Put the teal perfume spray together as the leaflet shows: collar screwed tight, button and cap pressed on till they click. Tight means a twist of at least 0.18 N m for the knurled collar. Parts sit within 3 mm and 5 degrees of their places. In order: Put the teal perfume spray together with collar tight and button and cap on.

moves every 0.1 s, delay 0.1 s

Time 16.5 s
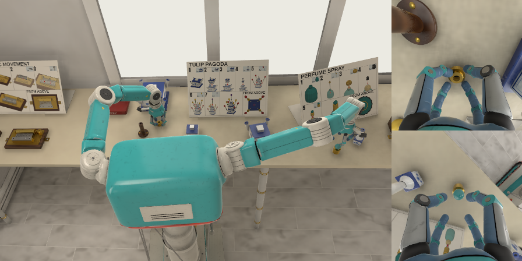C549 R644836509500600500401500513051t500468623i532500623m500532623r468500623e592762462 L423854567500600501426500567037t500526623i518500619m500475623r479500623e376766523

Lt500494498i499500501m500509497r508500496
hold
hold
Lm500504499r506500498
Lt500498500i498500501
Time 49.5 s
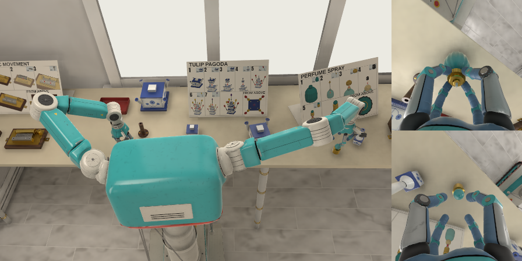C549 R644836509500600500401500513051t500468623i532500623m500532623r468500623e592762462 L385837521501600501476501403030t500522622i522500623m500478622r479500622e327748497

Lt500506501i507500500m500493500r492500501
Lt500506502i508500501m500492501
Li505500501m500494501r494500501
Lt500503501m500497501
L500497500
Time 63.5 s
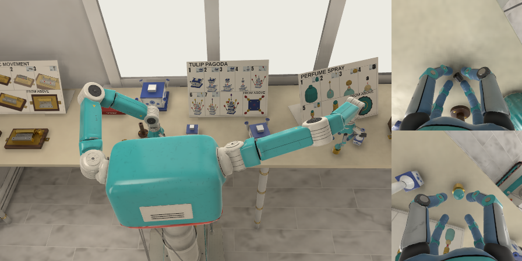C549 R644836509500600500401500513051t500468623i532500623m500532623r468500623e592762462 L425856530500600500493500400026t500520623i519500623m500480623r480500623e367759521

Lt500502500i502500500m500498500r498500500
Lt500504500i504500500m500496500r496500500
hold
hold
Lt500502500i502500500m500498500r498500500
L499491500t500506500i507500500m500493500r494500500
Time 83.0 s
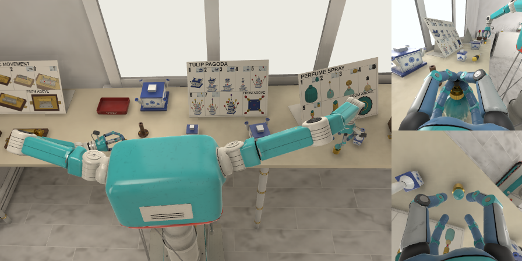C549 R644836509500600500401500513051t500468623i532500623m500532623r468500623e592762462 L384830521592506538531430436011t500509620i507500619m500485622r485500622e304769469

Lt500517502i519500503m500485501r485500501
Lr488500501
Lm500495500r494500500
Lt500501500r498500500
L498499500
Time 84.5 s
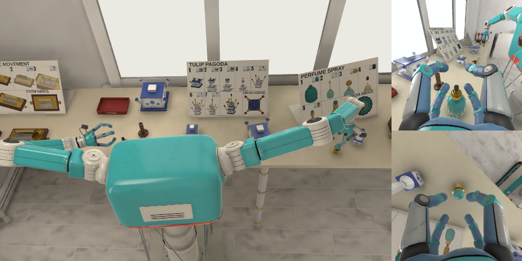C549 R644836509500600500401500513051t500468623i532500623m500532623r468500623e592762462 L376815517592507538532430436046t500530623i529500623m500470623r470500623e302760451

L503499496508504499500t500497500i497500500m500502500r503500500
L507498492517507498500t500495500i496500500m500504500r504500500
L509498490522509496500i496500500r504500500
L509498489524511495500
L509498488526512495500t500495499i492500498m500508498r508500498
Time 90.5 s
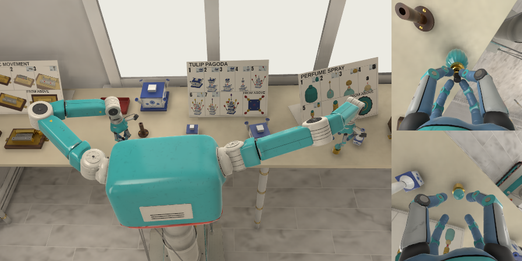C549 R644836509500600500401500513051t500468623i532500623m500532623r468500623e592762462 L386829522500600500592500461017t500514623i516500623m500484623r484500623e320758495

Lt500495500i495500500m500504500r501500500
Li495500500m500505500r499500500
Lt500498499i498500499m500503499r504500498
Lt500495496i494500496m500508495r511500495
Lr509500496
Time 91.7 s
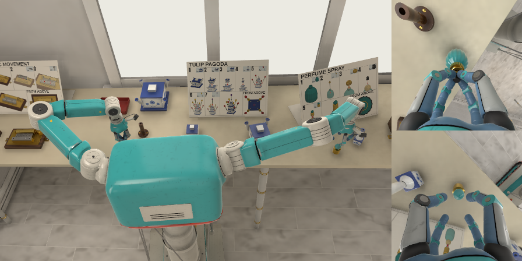C549 R644836509500600500401500513051t500468623i532500623m500532623r468500623e592762462 L386829522500600500592500461010t500511623i511500622m500487622r487500623e320758495

Lt500484490i479500486m500523485r524500485
hold
L500500500i481500487
L500501500t500486491
L500502500i481500488
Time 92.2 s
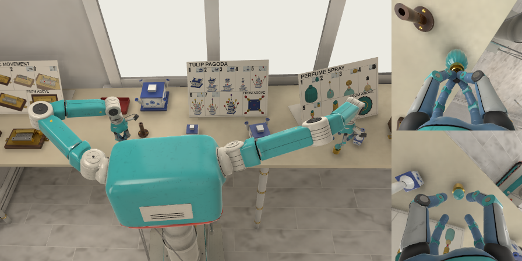C549 R644836509500600500401500513051t500468623i532500623m500532623r468500623e592762462 L386830522500600500592500461008t500509622i509500621m500488622r488500623e320758495

Lt500484490i479500486m500526482r527500482
L499503500t500482488i476500483m500529479r529500479
L499504500t500480485i474500479m500531475r532500475
Li474500480m500531476
L500504500
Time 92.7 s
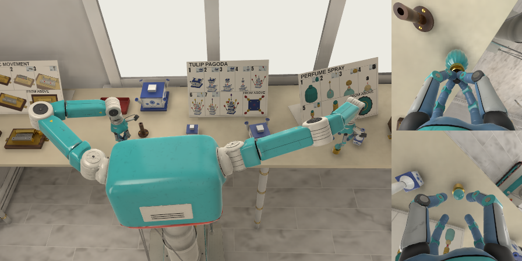C549 R644836509500600500401500513051t500468623i532500623m500532623r468500623e592762462 L386830522500600500592500461007t500508621i508500621m500488622r488500622e320759495

Lt500481486i475500481
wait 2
L499504500t500480485i473500480m500532473r533500473
Lt500479485i473500479m500533473r534500472
L498505500
L499506500
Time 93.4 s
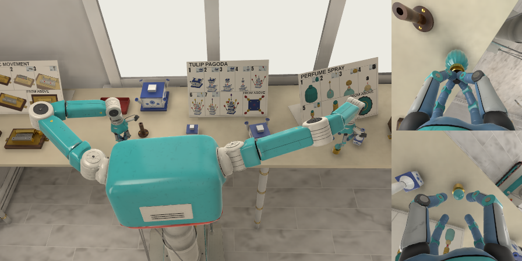C549 R644836509500600500401500513051t500468623i532500623m500532623r468500623e592762462 L386831522500600500592500461007t500508621i508500621m500488622r488500622e321759496

L499506500
L498506500
hold
hold
hold
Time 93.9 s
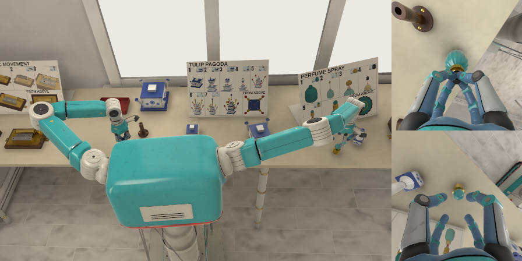C549 R644836509500600500401500513051t500468623i532500623m500532623r468500623e592762462 L386832522500600500592500461007t500508621i508500621m500488622r488500622e320759496

L499502500t500474479i467499471m500538464r539499463
L499499500t500479484i473499479m500532473r533499473
Lt500492495i490500494m500513493r513500493
Lt500501500i501500500m500499500r499500500
Lt500502500i502500500m500498500r498500500
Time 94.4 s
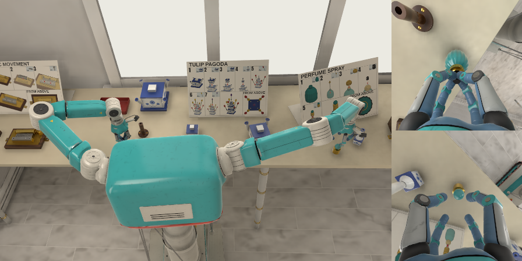C549 R644836509500600500401500513051t500468623i532500623m500532623r468500623e592762462 L386831522500600500592500461007t500509621i509500621m500488622r488500622e321759496

Lt500503500i503500500m500497500r498500500
Lt500503500i504500500m500497500r497500500
L499499499t500508500i508500501m500494500r494500500
Lt500508501i508500502m500495501
hold
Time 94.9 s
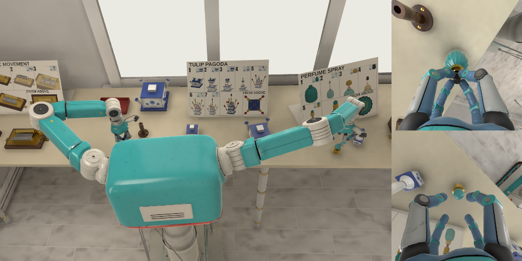C549 R644836509500600500401500513051t500468623i532500623m500532623r468500623e592762462 L386832522500600500592500461018t500515622i514500621m500483622r483500623e320759496

hold
R499500499t500504500i496500500m500496500r504500500 L500497500
R498507497t500505500i495500500m500495500r505500500 L500490500m500499500
R497516495t500503500i498500500m500498500r502500500 L500480500
R497523495t500509497i487500496m500487496r513500496 L499470499i501500500
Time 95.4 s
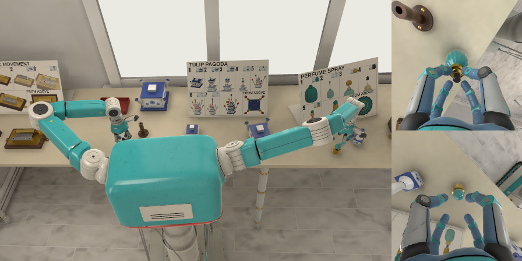C549 R644837509500600500401500513045t500471623i529500623m500529623r471500623e592762462 L386830522500600500592500461027t500521623i520500623m500480623r479500623e320759495

R498526497t500501500i498500500m500498500r502500500 L499465500
R499523499t500508497i488500496m500488496r512500496 L500469500
R500517500t500497502i504500502m500504502r496500502 L500476500e499488495
R500514500 L500487499
R499511499i507500502 L499495499
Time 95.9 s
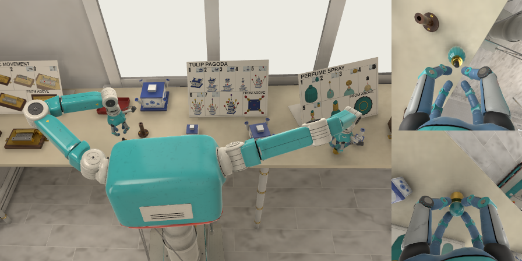C549 R644849508500600500401500513029t500478622i521500621m500520621r480500621e593767465 L386815522500600500592500461028t500521623i521500623m500479623r479500623e320752492

R499506499i503500501
Ri501500500
hold
Rt500506500i495500500m500495500r505500500
hold
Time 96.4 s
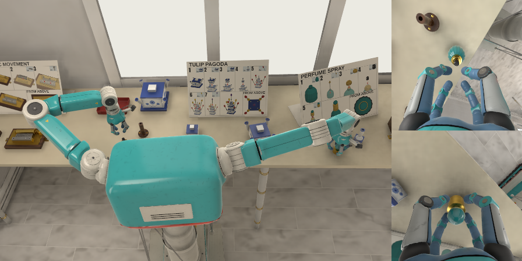C549 R643853507500600500401500513039t500473624i526500623m500526623r474500623e593768466 L386814522500600500592500461028t500521623i521500623m500479623r479500623e320751491

Rt500507500i495500500m500494500r506500500
Rt500505500i495500500m500494500r506500500
Rt500503499i498500499m500497499r503500499
R500499500t500515492i481500490m500480489r520500489
Rt500525484i468500478m500466477r533500477
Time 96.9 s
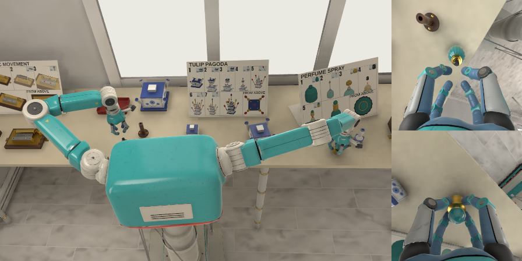C549 R643853507500600500401500513029t500479624i521500623m500522624r479500624e593768466 L386814522500600500592500461028t500521623i521500623m500479623r479500623e320751491

Rt500526483i466500476m500464474r535500475
Rt500521488i473500484m500471482r528500483
Rt500522486i470500481m500468479r531500480
Rt500523486i469500480m500467478r532500479
R500497500t500524485m500467477r532500478
R499486500
R497474502
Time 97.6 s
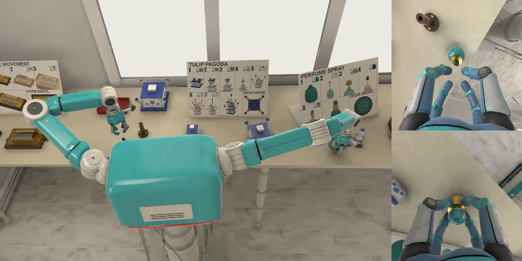C549 R643852508500600500401500513026t500481623i520500622m500520623r480500622e593768466 L386814522500600500592500461028t500521623i521500623m500479623r479500623e320751491

R490467510
R482464519
R474460529
R468457535500500501500
R465458539t500525484i467500478m500465475r534500476
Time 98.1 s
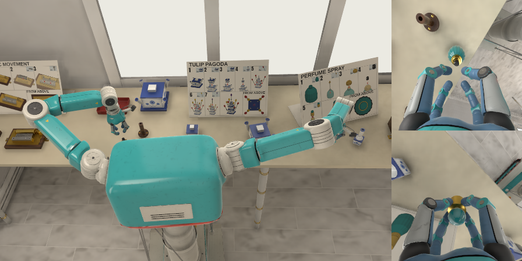C549 R631834511500600501401500513026t500481623i520500622m500520623r480500622e592758456 L386814522500600500592500461028t500521623i521500623m500479623r479500623e320751491

R463461541t500528481i464500473m500462471r537500472
R461467543t500530478i461500469m500459466r540500467
R459474545t500531476i460500466m500458463r541500464
R457481548500500501500t500531477i460500467r541500465
R457486549
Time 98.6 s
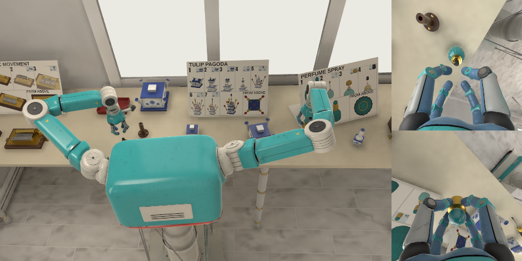C549 R601816520500600500401500514025t500482622i519500622m500520622r481500622e590752449 L386814522500600500592500461028t500521623i521500623m500479623r479500623e320751491

R456491549t500527483i465500475m500462472r536500473
R455495550t500523486i469501480m500467477r532501478
R455498550499500501500
R456499550i469501480
R456500550e519510540 L500499500
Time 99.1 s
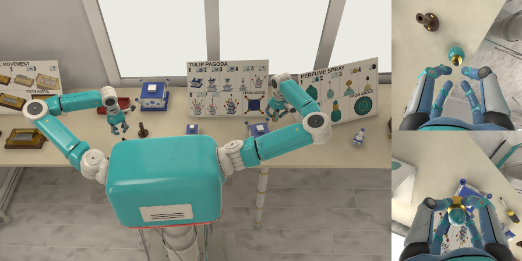C549 R566813531500600499401500513026t500481622i520500622m500520623r480500622e590756461 L386814522500600500592500461028t500521623i521500623m500479623r479500623e320751491

R456501550e516506546
R456502550e514508551
R456505549e511512556
R456508549e507513558
R456510549e501511561
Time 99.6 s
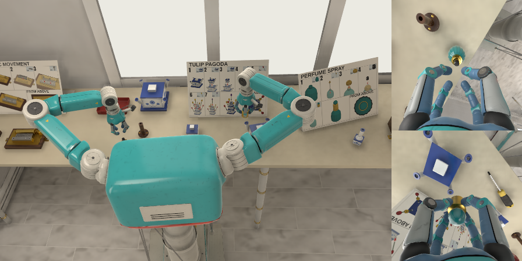C549 R531816541500600499401500513026t500481622i520500622m500520623r480500622e584761487 L386814522500600500592500461028t500521623i521500623m500479623r479500623e320751491

R458512548e496512560
R461514544e491512557
R468512535e490508544
R477507525e491506531
R488502512i469501481r532501479
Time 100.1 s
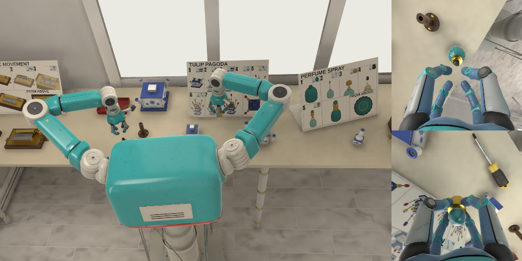C549 R502823550500600499401500514026t500481622i520500622m500520623r480500622e565767512 L385814522500600500592500461028t500521623i521500623m500479623r479500623e320751491

R496500503i469501481m500466477r532501479
Ri469501480r532501479
Ri469501480r532501479
hold
hold
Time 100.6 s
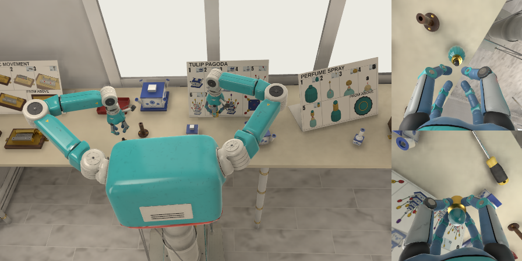C549 R499823551500600500401500514026t500481622i520500622m500520623r480500622e562768514 L386814522500600500592500461028t500521623i521500623m500479623r479500623e320751491

hold
R500499498
hold
R500498499i469501480r532501479
Ri469501480r532501479
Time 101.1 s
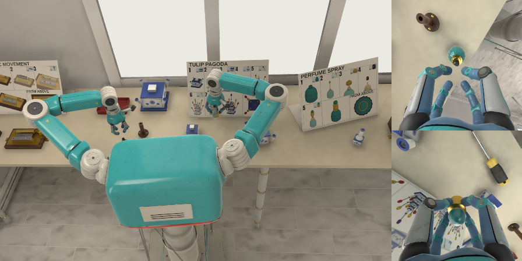C549 R500824551500600500401500513026t500481622i520500622m500520623r480500622e562768514 L386814522500600500592500461028t500521623i521500623m500479623r479500623e320751491

Ri469501480r532501479
Ri469501480r532501479 B499500503
Ri469501480r532501478 B497500512
Ri469501480r532501478 B493500526
R498498499i469501480r532501478 B490500539
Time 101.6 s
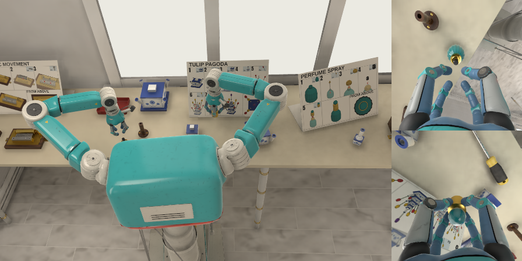C549 R498824551500600500401500511026t500481622i520500622m500520623r480500622e562768515 L384814520500600500593500463028t500521623i521500623m500479623r479500623e320751489

R498498499i469501480r532501478 L498498498 B487501550
Ri469501480r532501478 B484502561
Ri469502480m500466476r532501478 L499499500 B482504571
R499498500i469502480r532502478 B480505580
Ri469502480r532502478 B479507589
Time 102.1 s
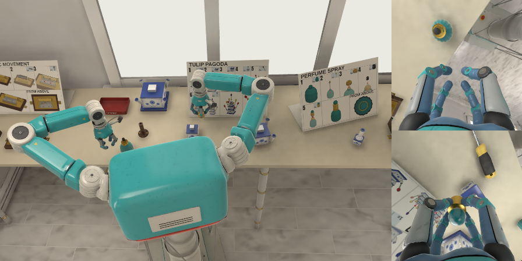C549 R480823550500600500400500494026t500481622i520500622m500520623r480500622e550768526 L373814499500600500598500479028t500521623i521500623m500479623r479500623e315751460

Ri469502480r532502478 L499499500500499500500 B479508598
R499499500500499500500i469502480r532502478 B480510600
Ri469502480r532502479 B482512598
Ri469502480r532502479 L500499499 B485514591
Ri469502480r532502478 B488516583
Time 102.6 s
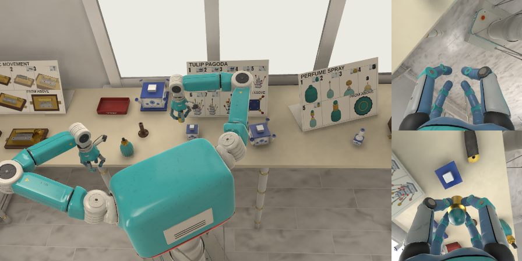C549 R455823544500600500405500469026t500481622i520500622m500520623r480500622e529768537 L364814469500600500600500505028t500521623i521500623m500479623r479500623e317751417

Ri469502480r532502478 B491518573
Ri469502480r532502479 B494520556
Ri469502480r532502479 L501499500 B497521538
R501499499500501500500i469502480r532502478 L501499500500501500500
R501499499i469502480r532502478 L501499500
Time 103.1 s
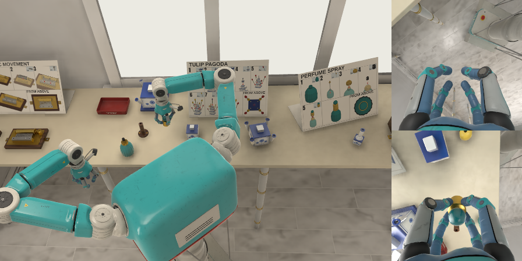C549 R437823540500600500411500454026t500481622i520500622m500520623r480500622e510768545 L360814451500600500598500521028t500521623i521500623m500479623r479500623e324751389

Ri469502480r532502478
Ri469502480r532502479
R499498498i469502480r532502479
Ri469502480r532502478
Ri469502480r532502478
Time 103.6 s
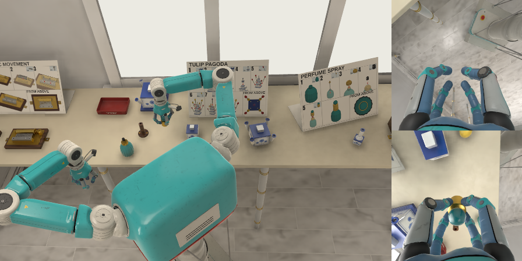C549 R436824540500600500411500454026t500481622i520500622m500520623r480500622e508768546 L360814450500600500598500521028t500521623i521500623m500479623r479500623e324751388

R500498499i469502480r532502478
Ri469502480r532502479
Ri469502480r532502479
R496496503i469502480r532502479 B500500500
R488491512i469502480r532502479
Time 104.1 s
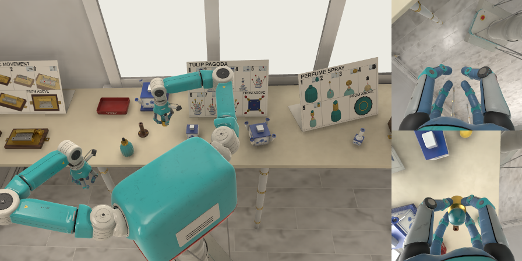C549 R436823540500600500411500454026t500481622i520500622m500520623r480500622e508768546 L360814451500600500598500521028t500521623i521500623m500479623r479500623e324751388

R477485523i469502480r532502479
R467482534i469502480r532502479
R460483542i469502480r532502479
R456487546i469502480r532502479
R456491546i469502480r532502479e457496548
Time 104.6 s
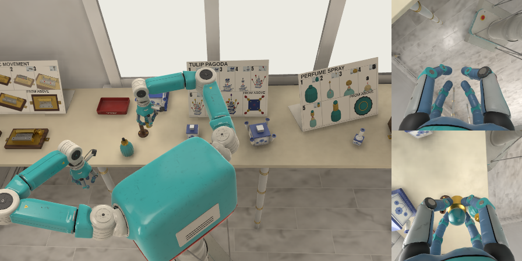C549 R415816532500600500411500454026t500481622i520500622m500520623r480500622e489766544 L360814450500600500598500521028t500521623i521500623m500479623r479500623e324751388

R456494545t500524485i467502478m500464473r534502476e453496544
R461495540t500527482i464502473m500461469r537502472e455498536
R470495531t500530479i461502469m500459464r540502467e463499525
R482496519t500531478i460502467m500458462r541502465
R492498508t500529480i461502470m500459465r539502468
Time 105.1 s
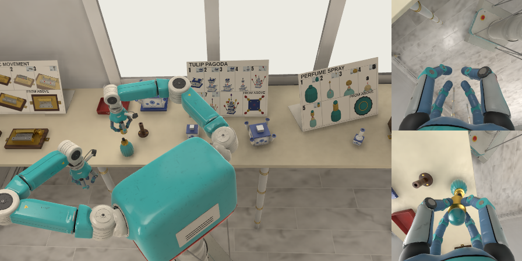C549 R388814522500600500411500454025t500481622i520500622m500520622r481500622e461765531 L360814450500600500598500521028t500521623i521500623m500479623r479500623e324752388

Rt500524485i467502478m500464474r534502477
Rt500523487i469503481m500466477r532502479
Ri469503480m500466476r532502478
R503498494i469503480r532503478 L505499499t500496500i495500500m500505500r504500500
R511498484t500523486i469503480r532503479 L516499500
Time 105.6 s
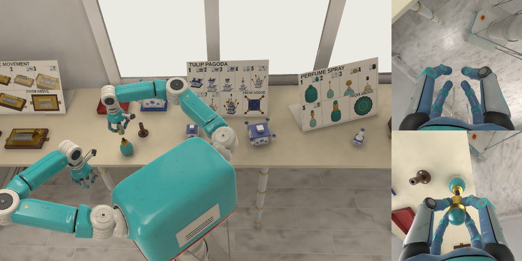C549 R386814522500600500411500454026t500481623i520500622m500520622r480500622e458765529 L360814451500600500598500521028t500520623i521500623m500479623r480500623e324752388

R522498471i469503480r532503479 L531500500t500496500r504500500
R532498458i469503480r532503479 L545501500t500496500i495500500m500505500r504500500
R537497450t500525485i467502478m500465474r534502477e547497458 L555501501t500496500i495500500m500505500r504500500
R540497446t500528482i464502473m500462469r537502472e545494451 L559501501t500496500i495500500m500505500r504500500
R540497445t500530478i461502468m500459464r540502467 L560501501t500496500i495500500m500505500r505500500
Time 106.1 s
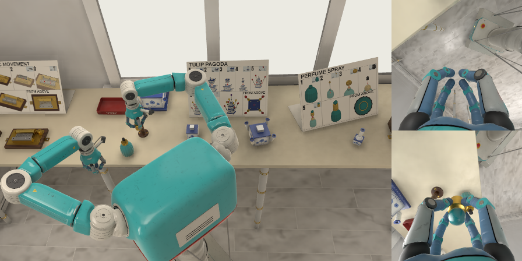C549 R410814528499600500411499454026t500481623i520500622m500520622r480500622e478764540 L368815471501600499598500521013t500514623i513500623m500487623r485500623e327753407

R539498446t500531477i460502466m500458462r541502465 L561501501t500496500i495500500m500505500r505500500
R535498452i460502466r541502465 L561502501t500496500i495500500m500505500r505500500e559506490
R526498464i460502467r541502465 L561502501t500496500i494500500m500506500r505500500e558507485
R516498477499500499500i460502467r541502465 L560501502t500496500i494500500m500506500r505500500e557508480
R507498489t500529480i462502470m500459465r539502468 L558501502t500495500r506500500
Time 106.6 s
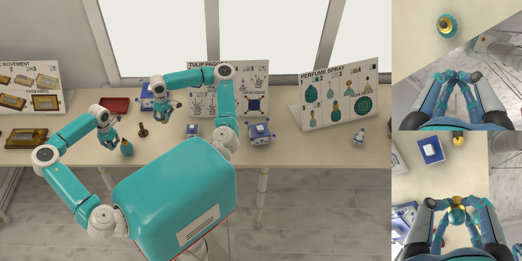C549 R439813535499600500411499454025t500481622i519500622m500520622r481500622e509763546 L379817502500600499598500521003t500508623i508500624m500492624r491500624e343756436

Rt500524485i467503478m500465474r534503477 L550501501t500497500i495500498m500505498r504500499
Rt500523487i469503481m501466477r532503479 L538500501t500494497i489500495m500510495r509500496
Ri469503480r532503478 L524499501r509500495
Ri469503480m501466476r532503478 L510499500t500494497i490500495
Ri469503480r532503479
